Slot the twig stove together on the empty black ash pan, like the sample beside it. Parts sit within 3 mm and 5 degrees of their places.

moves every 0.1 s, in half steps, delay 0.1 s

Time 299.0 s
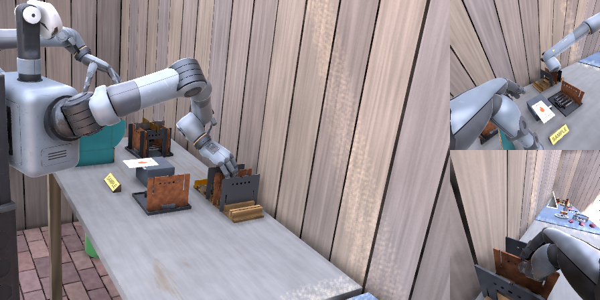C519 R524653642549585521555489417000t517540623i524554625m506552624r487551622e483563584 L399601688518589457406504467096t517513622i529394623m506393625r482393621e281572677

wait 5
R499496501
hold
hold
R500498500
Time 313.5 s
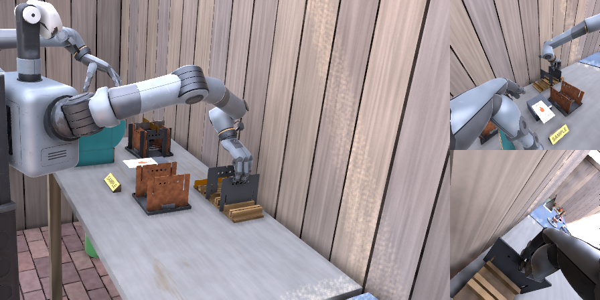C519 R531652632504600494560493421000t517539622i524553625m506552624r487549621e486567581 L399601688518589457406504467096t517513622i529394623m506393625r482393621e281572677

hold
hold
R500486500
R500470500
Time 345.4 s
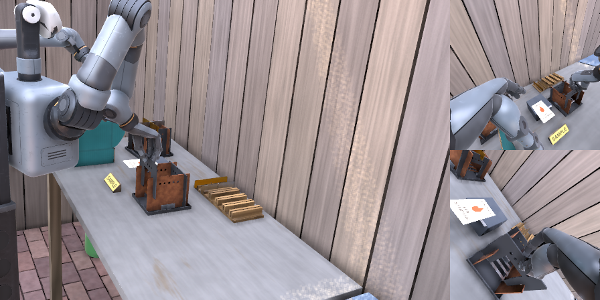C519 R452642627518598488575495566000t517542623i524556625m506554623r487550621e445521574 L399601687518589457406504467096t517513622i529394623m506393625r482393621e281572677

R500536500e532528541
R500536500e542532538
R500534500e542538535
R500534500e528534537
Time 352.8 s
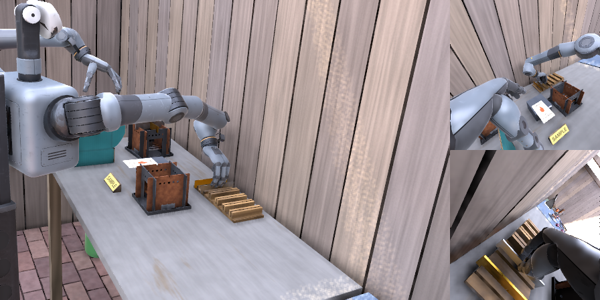C519 R512673664494598483561490421000t517539624i524556624m506554625r487552621e469592617 L399601688518589457406504467096t517513622i529394623m506393625r482393621e281572677

Rt506538478i498478489m500490494r501494497
Rt506537479i498477489r501492496
R501500499
Rm500490495r501493497
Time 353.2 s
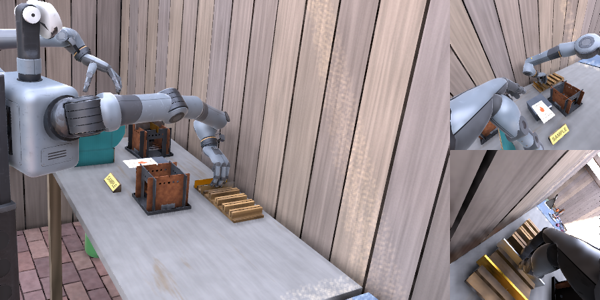C519 R512673664494598483561490421000t517542623i524556625m506554624r487551621e469592617 L399601688518589457406504467096t517513622i529394623m506393625r482393621e281572677

hold
hold
R500488500
R500474500
R501460499
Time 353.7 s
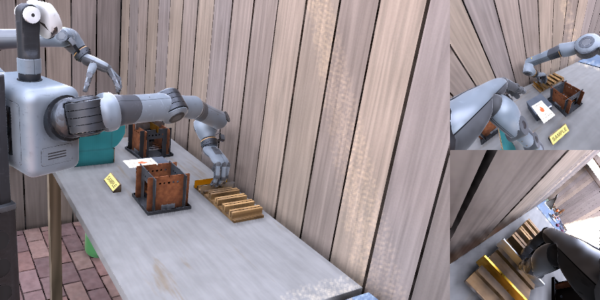C519 R512672664494598483561490421000t517542623i524555625m506554624r487551621e470592617 L399601688518589457406504467096t517513622i529394623m506393625r482393621e281572677

R500450497
R499438499
R500434500
R499446501
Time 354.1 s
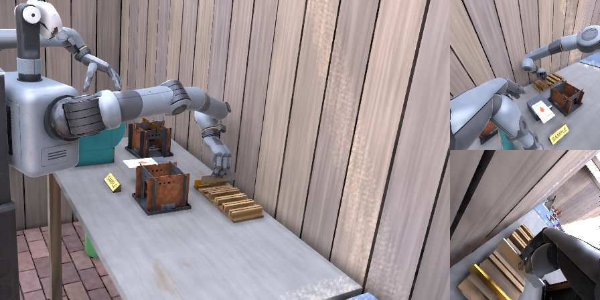C519 R513662664494598483561490421000t517542623i524555625m506554624r487551621e471584615 L399601688518589457406504467096t517513622i529394623m506393625r482393621e281572677

R500462500
R500480500
hold
hold
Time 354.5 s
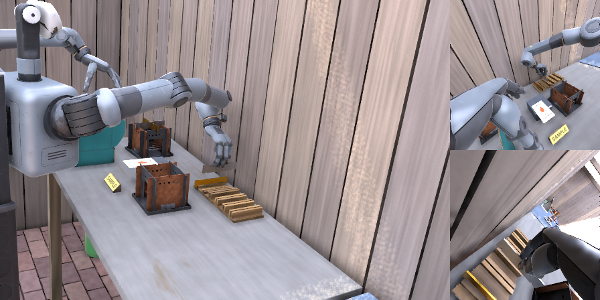C519 R512653664494598483561490421000t517542623i524555625m506554624r487551621e471579613 L399601688518589457406504467096t517513622i529394623m506393625r482393621e281572677

R493494495500494500500
R486486491500488500500
R478474485500480500500
R470470479500472500500e507436466
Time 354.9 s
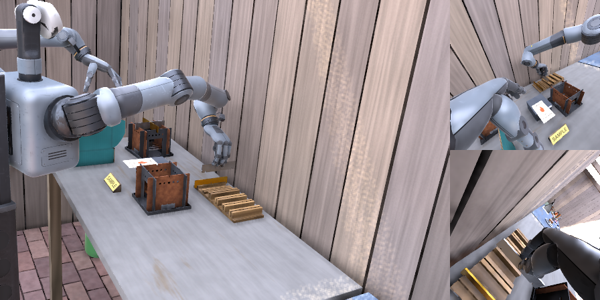C519 R511652663495598483564490424000t517542623i524555625m506554624r487551621e472576611 L399601688518589457406504467096t517513622i529394623m506393625r482393621e281572677

R463470477500468500500
R462472475499466501500
R462474475499464501500
R460476477499464501500
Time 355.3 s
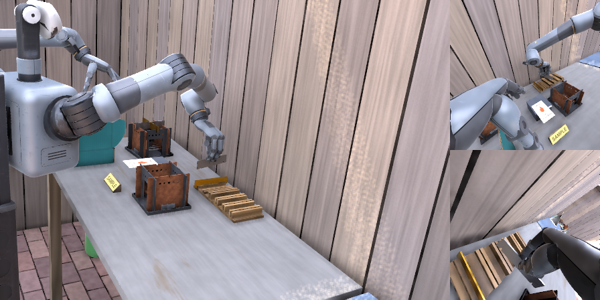C519 R504646659500598482580490441000t517542623i524555625m506554624r487551621e474562603 L399601688518588457406504467096t517513622i529394623m506393625r482393621e281572677

R459478475500464500500
R460480474500464500500
R460484474499464501500
R459486475499464501500
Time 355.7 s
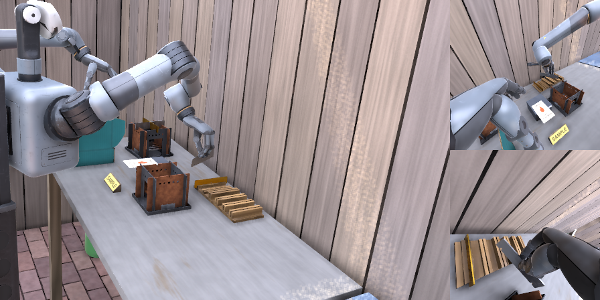C519 R495641653505598483593489466000t517542623i524555625m506554624r487551621e474552593 L399601688518588457406504467096t517513622i529394623m506393625r482393621e281572677

R460488477499466501500
R462488475500466503500
R462490475500464503500
R460492474500464500500e497478457
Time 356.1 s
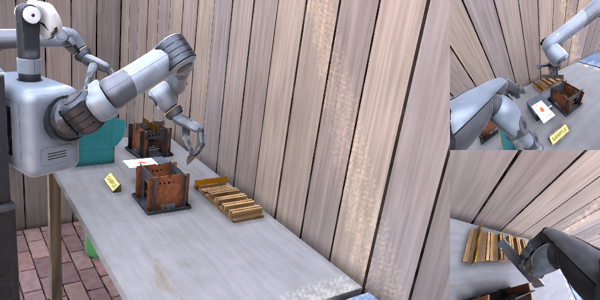C519 R487638648509598485599490492000t517542623i524555625m506554624r487551621e474547583 L399601688518588457406504467096t517513622i529394623m506393625r482393621e281572677

R460494474500464500500e496480460
R460494474500464500500
R460496477500464500500
R462500475500464500500
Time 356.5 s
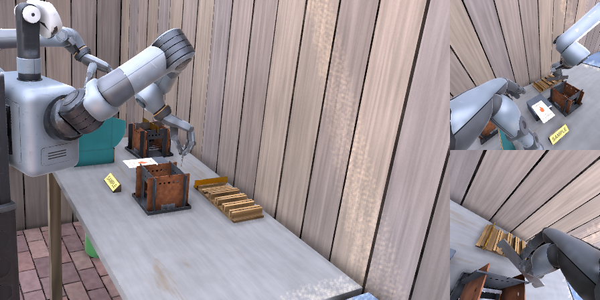C519 R478637642513598488597490520000t517542623i524555625m506554624r487551621e474543574 L399601688518588457406504467096t517513622i529394623m506393625r482393621e281572677

R462502475499466501500t506536480r501493496
R462504475499466501500
R463508477501466501500
R466512477501470501500
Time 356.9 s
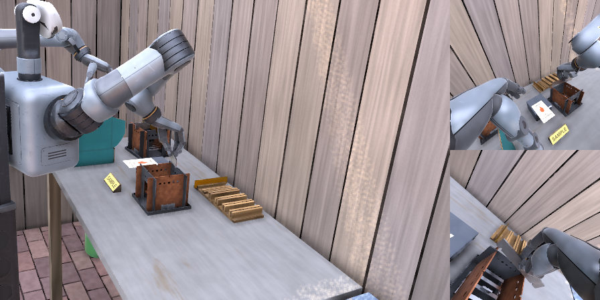C519 R470637637516598492588490545000t517542623i524555625m506554624r487550620e475542564 L399601688518588457406504467096t517513622i529394623m506393625r482393621e281572677

R475516482500478500500r500497499
R485518489500486500500
R493512495500492500500
hold
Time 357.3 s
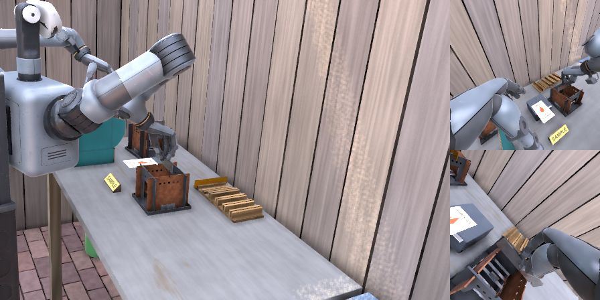C519 R464641634517598496579489560000t517542623i524555625m506554624r487549620e476544559 L399601687518589457406504467096t517513622i529394623m506393625r482393621e281572677

R500500500
hold
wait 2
R500502500497502497500
R500504500496504496500
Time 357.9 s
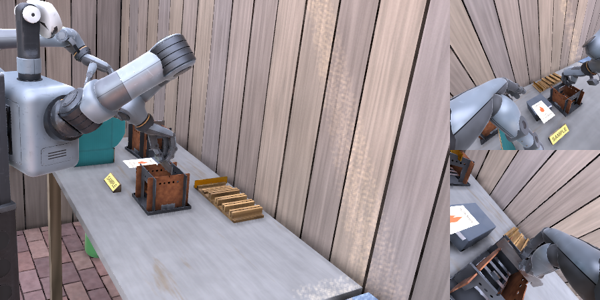C519 R464641634517598496578489561000t517542623i524555625m506554624r487549620e476544559 L399601688518589457406504467096t517513622i529394623m506393625r482393621e281572677

R499504501495504494500
R500504500495504494500
hold
hold
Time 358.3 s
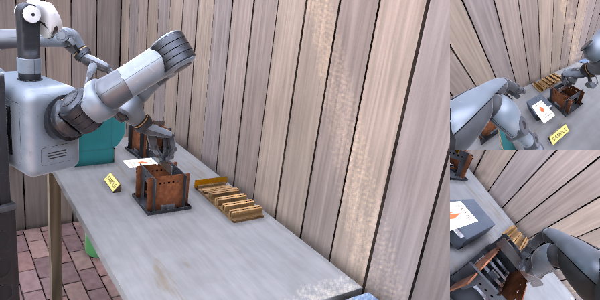C519 R464642634520598492579488560000t517542623i524555625m506554624r487549620e475543565 L399601688518589457406504467096t517513622i529394623m506393625r482393621e281572677

R500500500
R500500500
hold
hold
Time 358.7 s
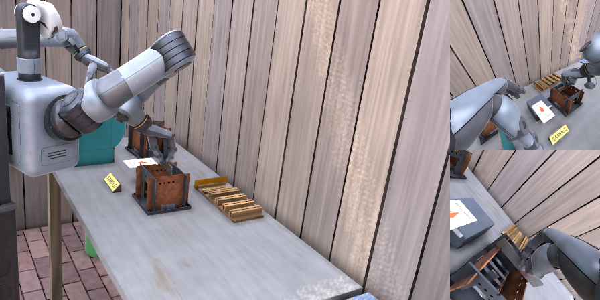C519 R464642634521597491580488559000t517542623i524555625m506554624r487549620e475543566 L399601687518589457406504467096t517513622i529394623m506393625r482393621e281572677

R500502500
R500506497
R500512497e497498511
R500514500
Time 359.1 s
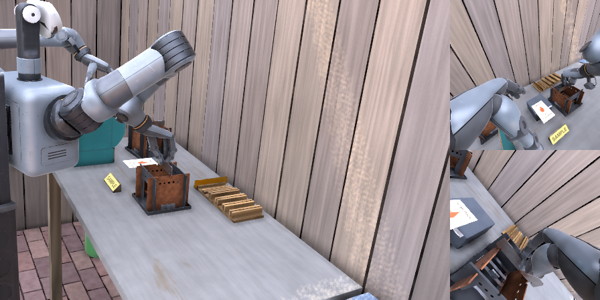C519 R464643633521597491580488559000t517542623i524555625m506554624r487549620e475543566 L399601688518589457406504467096t517513622i529394623m506393625r482393621e281572677

R500512503
R500512500499500501500i498477488m500489494r500498499
R500514497
R500516497
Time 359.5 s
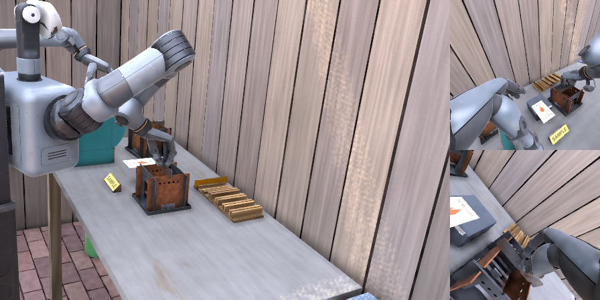C519 R464646634521597491580489559000t517542623i524555625m506554624r487549620e475543569 L399601688519589457406504467096t517513622i529394623m506393625r482393621e281572677

R501514499
Rr500499500
hold
hold
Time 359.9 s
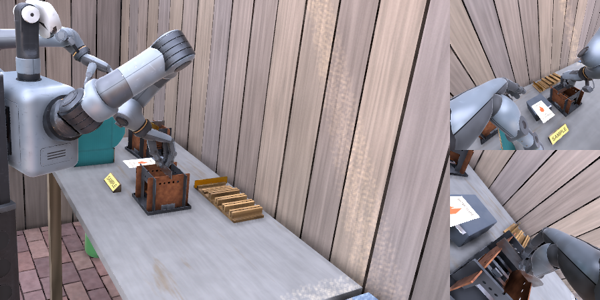C519 R464646634521597491580488559000t517542623i524555625m506554624r487549619e475543570 L399601687519589457406504467096t517513622i529394623m506393625r482393621e281572677

hold
R502510496500500500500
R503506494
hold
hold
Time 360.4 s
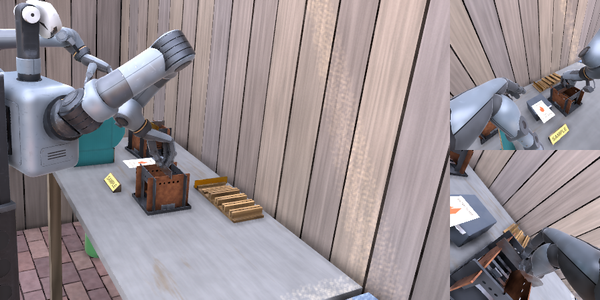C519 R464646633521597491580488559000t517542623i524555625m506554624r487549619e475543570 L399601688519588457406504467096t517513622i529394623m506393625r482393621e281572677

R501506499500500500500
R498502504
hold
R498502504
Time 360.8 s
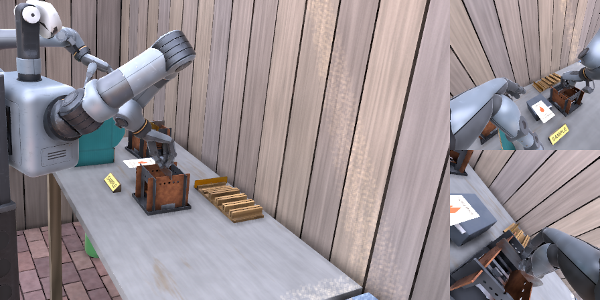C519 R464647633521597491580488559000t517542623i524555625m506554624r487549619e475544571 L399601687519589457406504467096t517513622i529394623m506393625r482393621e281572677

R499502501
R500504500
R501506499
R501506499
hold
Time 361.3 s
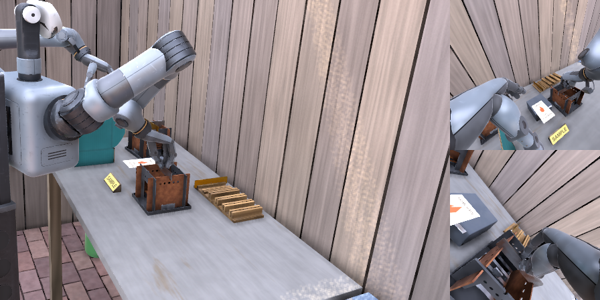C519 R464647633521597491580488559000t517542623i524555625m506554624r487549619e475544571 L399601688518589457406504467096t517513622i529394623m506393625r482393621e281572677

R501506499
Rm500488493r500500501
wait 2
R501504499
R501502499t505528487i499482492m500491495
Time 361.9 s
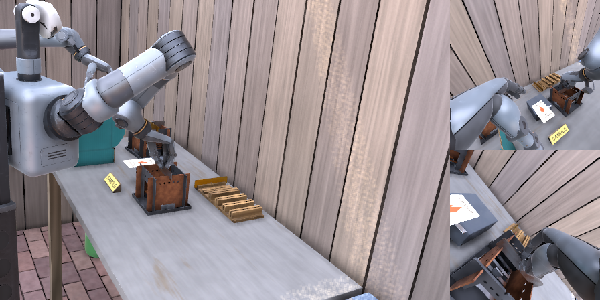C519 R464647633522597491580488559000t517542623i524555625m506554624r487549619e475544571 L399601688519589457406504467096t517513622i529394623m506393625r482393621e281572677

R501502499503500500500t501510497i500494498m500497499
Rt500499500i500501500m500501500r500501500
Ri500501500r500502500
R501502499t500499500i500502500m500502500r500503500
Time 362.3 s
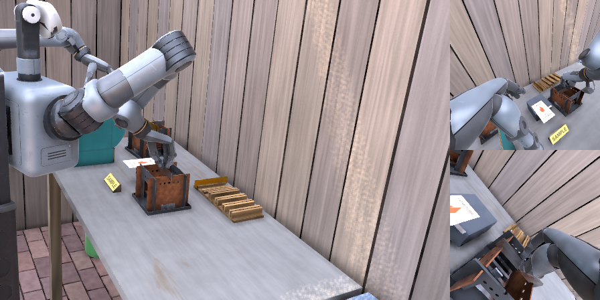C519 R464647633522597492580487559000t517540624i524557625m506555625r487549619e475544571 L399601688519589457406504467096t517513622i529394623m506393625r482393621e281572677

Rt500498500i500502500m500502500r500504500
Rt500493500i501505500m500506500r500505500
Rt500490499i501506500m500506500r499511501
Rt500493500i500504500r499510502
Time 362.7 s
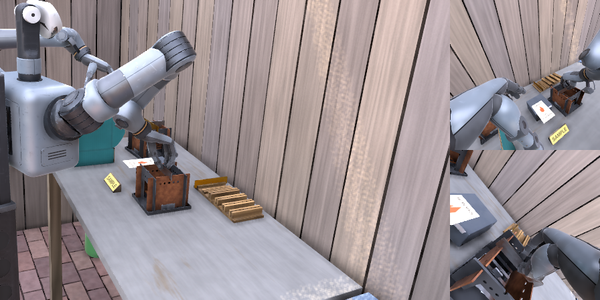C519 R465648633522597492580487559008t517535624i525560625m506560624r487554619e475544571 L399601688518589457406504467096t517513622i529394623m506393625r482393621e281572677

Rt500497500i500501500
hold
hold
R499482501
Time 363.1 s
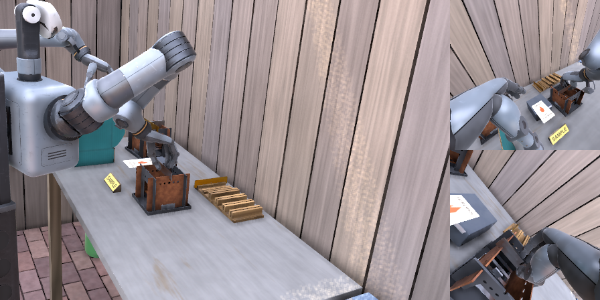C519 R465648633522597492580487559016t517530624i525563625m506563625r486562621e475544571 L399601688518589457406504467096t517513622i529394623m506393625r482393621e281572677

R500466503500502500500
R508460509504512499500
R517466519507524499500
R525480528509532498500
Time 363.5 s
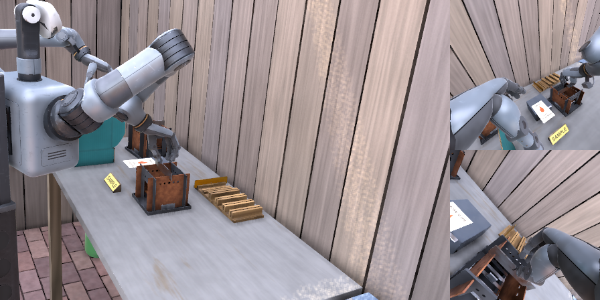C519 R466641635522597493583486554016t517530624i525563625m506563625r486563621e474542567 L399601687518589457406504467096t517513622i529394623m506393625r482393621e281572677

R529492533510534496500
R529498533511536498500e492500548
R528500531513536496500
R528504528513536496500
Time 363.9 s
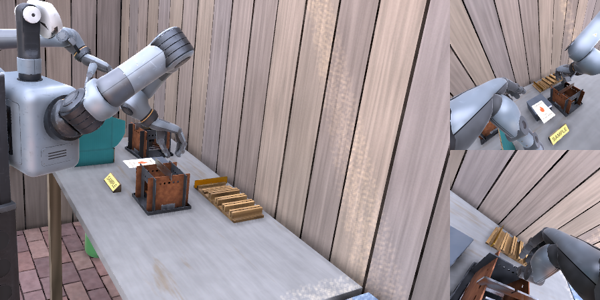C519 R472639642521598495594481529016t517530624i525563625m506563625r486563621e473542575 L399601688518589457406504467096t517513622i529394623m506393625r482393621e281572677

R528506531513534496500
R529508533511534498500
R529510533511536498500
R528510531513536496500
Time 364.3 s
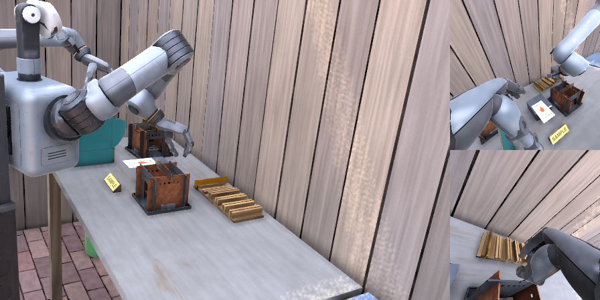C519 R478640649522597497597478501016t517530624i525563625m506563625r486563621e472545585 L399601688518589457406504467096t517513622i529394623m506393625r482393621e281572677

R528512531513536496500
R530514530511536498500
R530516530511534498500
R528518531513534496500
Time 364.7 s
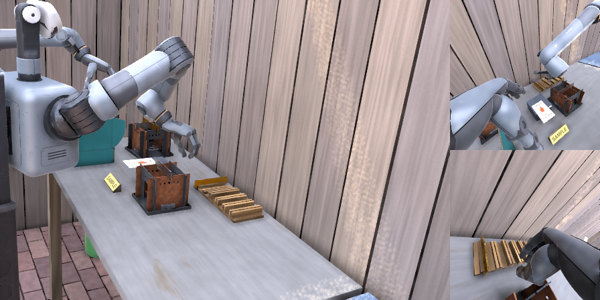C519 R484643655524597499593477472016t517530624i525563625m506563625r486563621e472551594 L399601688519589457406504467096t517513622i529394623m506393625r482393621e281572677

R528520531513536496500
R528522531513536496500
R528526531513534496500
R528528531511534498500
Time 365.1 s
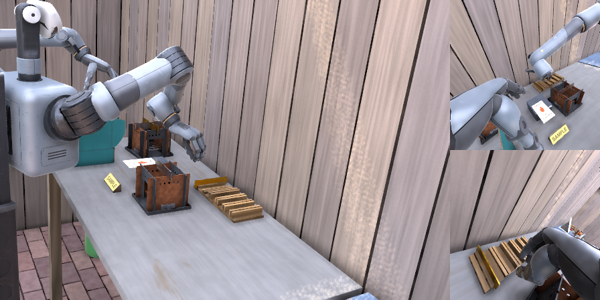C519 R491648662526597501581479446016t517530624i525563625m506563625r486563621e472558603 L399601688518589457406504467096t517513622i529394623m506393625r482393621e281572677

R528530531511534498500
R527532530512534495500
R524532527510530496500
R519528521509522498500
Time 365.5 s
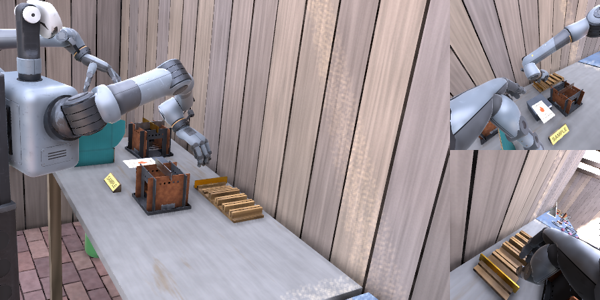C519 R497655669529596502563482425016t517530624i525563625m506563625r486563621e470569611 L399601688518589457406504467096t517513622i529394623m506393625r482393621e281572677

R512520513507514499500
R505508506504508499500
hold
R499500499
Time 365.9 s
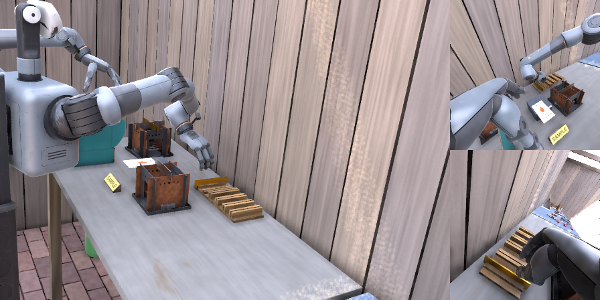C519 R499658672530595502555485418016t517530624i525563625m506563625r486563621e469576615 L399601688518589457406504467096t517513622i529394623m506393625r482393621e281572677

hold
hold
R503514500
R503530500
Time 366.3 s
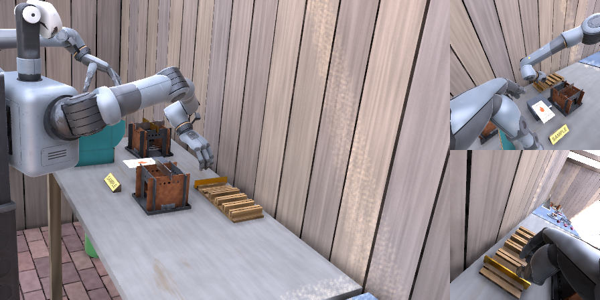C519 R499659672530595502555485418016t517530624i525563625m506563625r486563621e469576615 L399601688518589457406504467096t517513622i529394623m506393625r482393621e281572677

R506546500
R508556500t500504500i500496500m500497500r500497500
R506550500500498500500t500506500i499494500m500495500r500495500
R504536499t500506500i499494500m500495500r500495500
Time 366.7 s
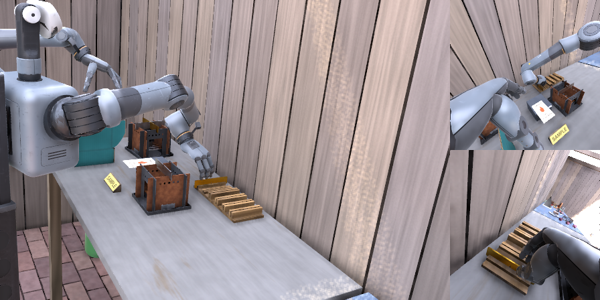C519 R501669672530596502555485418012t517532624i525561625m506561625r486561621e469582617 L399601688518589457406504467096t517513622i529394623m506393625r482393621e281572677

R501518499t500506500i499494500m500495500r500495500
Rt500505500i499494500m500495500r500495500
R500500500t500505500i500496500m500495500r500495500
Rt501507497i499494497m500498499r501493500
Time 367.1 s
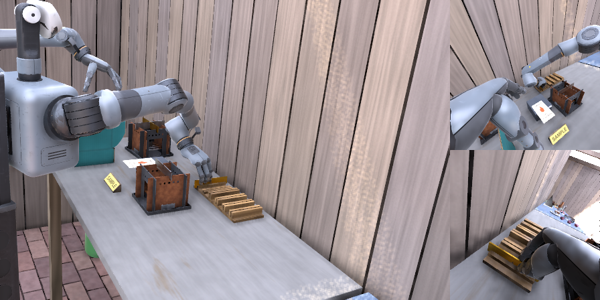C519 R501673672530595502556485419001t517538624i524555626m506555625r487555621e468585618 L399601688518589457406504467096t517513622i529394623m506393625r482393621e281572677

Rt503522490i499486493m500496497
Rt505534481i498479489m500492494
Rt506537479i498477488m500491495r501493497
hold
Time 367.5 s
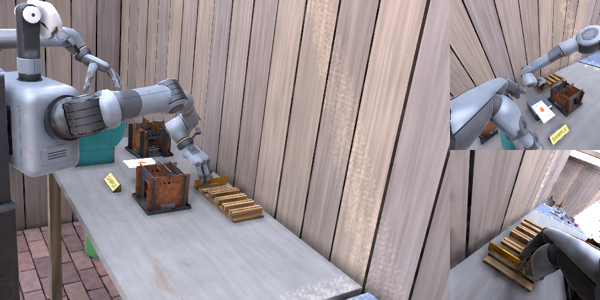C519 R501673672530596502556485419000t517540623i524554625m506553623r487551622e468585618 L399601688518589457406504467096t517513622i529394623m506393625r482393621e281572677

Rt506535480
hold
Rr501493496
hold
R500496500
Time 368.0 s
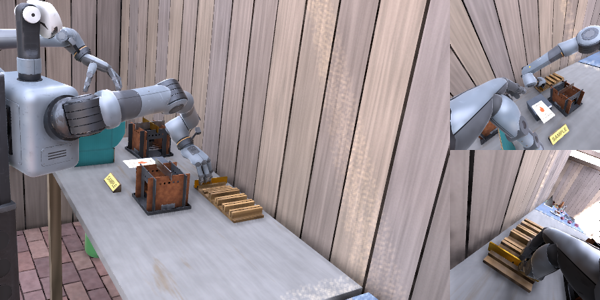C519 R501673672530595502556485419000t517541623i524554625m506553623r487551622e468585618 L399601688518589457406504467096t517513622i529394623m506393625r482393621e281572677

R500488500
R500476500
R499460499
R499448499e500462494
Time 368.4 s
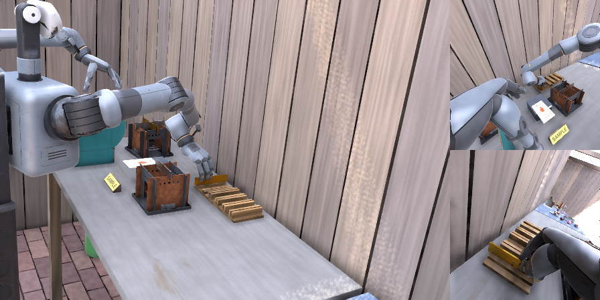C519 R501669672530595502556485419000t517541623i524554625m506553623r487550621e469584617 L399601688518589457406504467096t517513622i529394623m506393625r482393621e281572677

R500438500
R500434500
R500446500
R500464500
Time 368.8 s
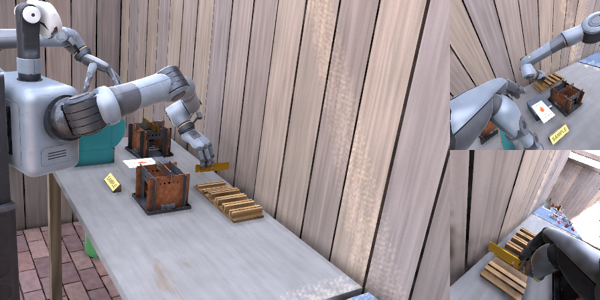C519 R501656672530595503556485419000t517541623i524554625m506553623r487550621e469575615 L399601688518589457406504467096t517513622i529394623m506393625r482393621e281572677

R500482500
Rt506535481i498476488m500493497r501493496
R500498500
hold
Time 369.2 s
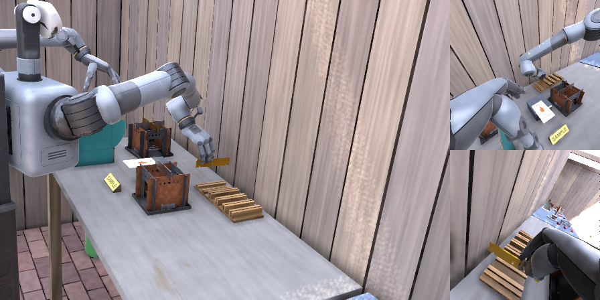C519 R501653672529596502556485419000t517541623i524554625m506553624r487550621e469572614 L399601688518589457406504467096t517513622i529394623m506393625r482393621e281572677

hold
R493486493
R484470482
R468456467
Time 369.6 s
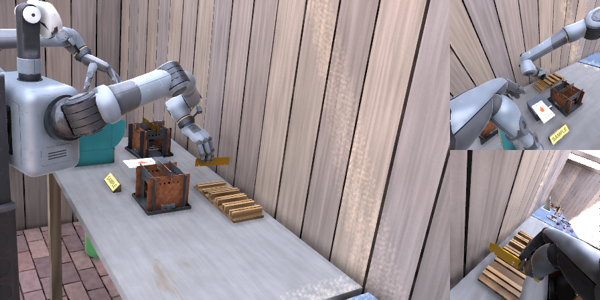C519 R500651671530596502556485419000t517541623i524555625m506553624r487550621e469571613 L399601688518589457406504467096t517513622i529394623m506393625r482393621e281572677

R453448451
R439448439503502500500
R433454431
R429462427
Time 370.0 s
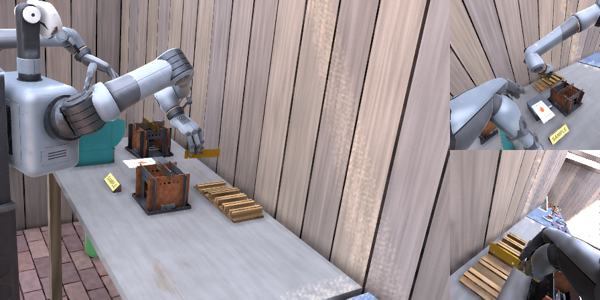C519 R489640660530595504556486418000t517541623i524555625m506553624r487550621e472560605 L399601688518588457406504467096t517513622i529394623m506393625r482393621e281572677

R426470427499500501500e501458456
R424478425500500503500e499464460
R423484424
R426492427500500500500
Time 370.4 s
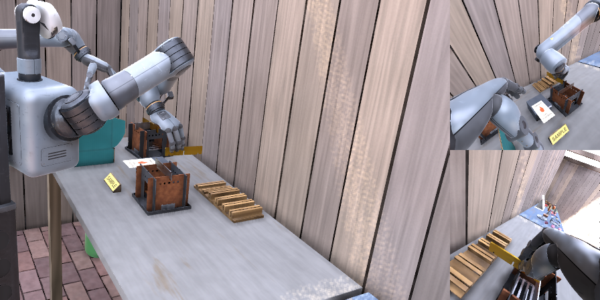C519 R473634644529595505557487419000t517541623i524555625m506553624r487550621e472551594 L399601688518588457406504467096t517513622i529394623m506393625r482393621e281572677

R434502433500500500500
R453512451
R472518472
R485514486
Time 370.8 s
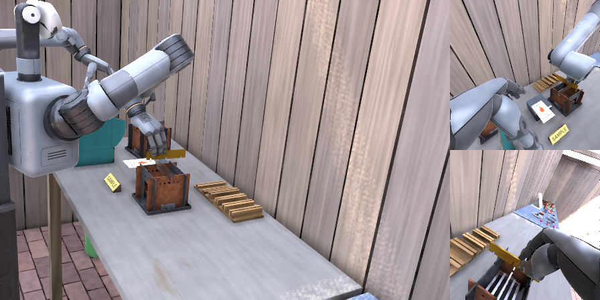C519 R461635631530595505557487419000t517541623i524555625m506553624r487550621e473548590 L399601687518589457406504467096t517513622i529394623m506393625r482393621e281572677

hold
hold
hold
hold
R499508501501498499500
